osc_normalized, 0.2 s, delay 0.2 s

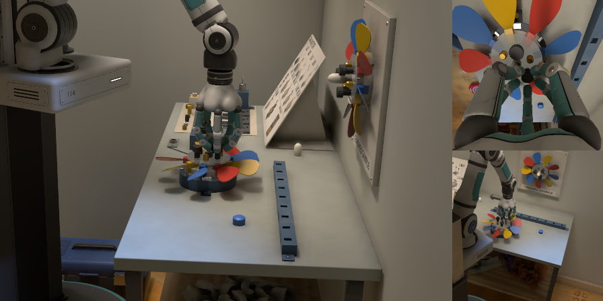R 482 91 105, 0 0 -100, 86 -51 0, 28, tips 0 -22 147, 21 -7 147, 13 18 147, -13 18 146, -21 -7 146. Camera 1183 -1358 614, -40 86 -31, 90 43 3

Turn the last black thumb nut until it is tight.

[0.002, 0.000, 0.004, 0.000, 0.001, 0.635, 0.65, 0.000, 0.000, 0.000, 0.000, 0.000, 0.000, 0.000, 0.000, 0.000, 0.000, 0.000, 0.000, 0.000, 0.000, 0.000]
